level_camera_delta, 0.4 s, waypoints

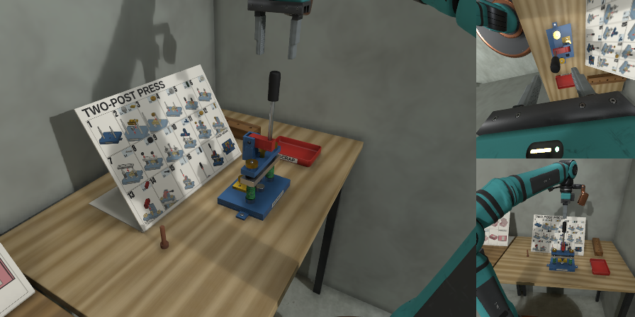R 79 155 696, 0 100 0, -87 0 49, 60. Camera 530, 1 51 86, 100 -1 0

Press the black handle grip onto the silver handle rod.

R500475500500500500500
